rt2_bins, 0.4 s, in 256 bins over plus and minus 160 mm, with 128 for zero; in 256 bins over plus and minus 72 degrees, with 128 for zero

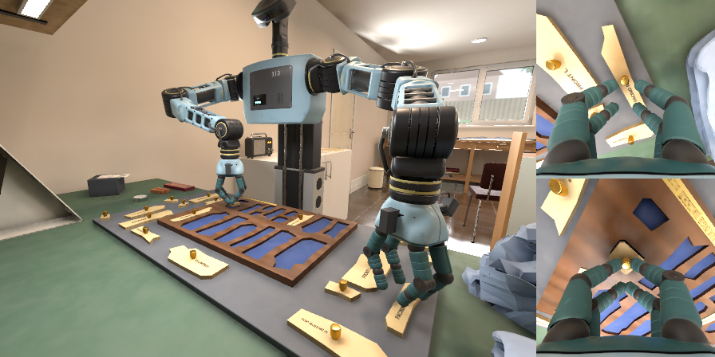R 345 21 57, 0 0 -100, -63 78 0, 7, tips 18 -11 130, 19 13 131, -19 5 129, -19 -6 128. L 495 539 55, 0 0 -100, 51 86 0, 21, tips 19 19 131, 19 -18 131, -19 -18 131, -19 18 131. Base. Camera 866 580 281, -77 -60 -20, -62 79 0

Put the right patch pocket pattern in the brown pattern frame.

0 128 128 121 129 129 129 255 128 128 128 128 128 128 128 128 128 128 128 128 128 128 119 128 128 128 208 128 128 128 128 128 128 128 128 128 128 128 128 128 128 128
